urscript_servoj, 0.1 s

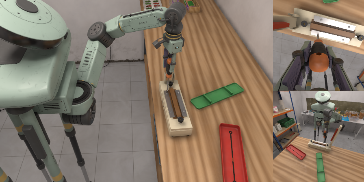R joints -80 114 63 96 -119 -112 -43, 616 192 244, 0 0 -100, 27 -96 0, 31. Torso joints 602. Base. Camera 438 -662 889, 2 73 -68, 100 -4 -1
servoj([-1.4049, 1.9846, 1.0959, 1.6769, -2.0701, -1.9556, -0.7430])
rq_move(189)
set_torso([0.602])
set_base([0.000, 0.000, 0.0000])

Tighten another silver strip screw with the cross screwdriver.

servoj([-1.4067, 1.9923, 1.1038, 1.6707, -2.0745, -1.9493, -1.2319])
rq_move(209)
set_base([0.000, 0.000, 0.0003])
